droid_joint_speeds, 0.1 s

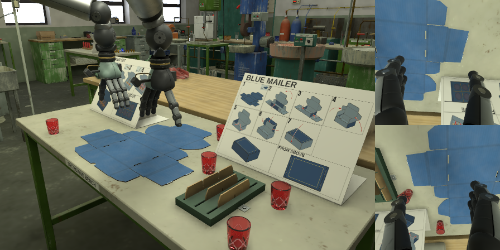R joints 99 14 -121 66 -66 19 54, 645 -140 942, 0 0 -100, 1 100 0, 126, tips 0 -75 145, 23 74 147, 0 74 147, -23 74 147. L joints 98 17 -120 67 -67 18 52, 644 162 935, 0 0 -100, 0 100 0, 126, tips 0 76 145, 23 -74 147, 0 -74 147, -23 -74 147. Torso joints 790. Base. Camera 99 -822 1220, 65 68 -33, 72 -69 -1

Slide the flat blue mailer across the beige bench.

[-0.40, -0.11, -0.07, -0.31, 0.24, -0.15, -0.09, 0.00, 0.000, 0.000, 0.000, 0.000, 0.000, 0.000, 0.000, 0.000, 0.000, 0.000, 0.000, 0.000, -0.39, -0.10, -0.06, -0.28, 0.25, -0.15, -0.08, 0.00, 0.000, 0.000, 0.000, 0.000, 0.000, 0.000, 0.000, 0.000, 0.000, 0.000, 0.000, 0.000, 0.000, 0.000, 0.000, 0.00]
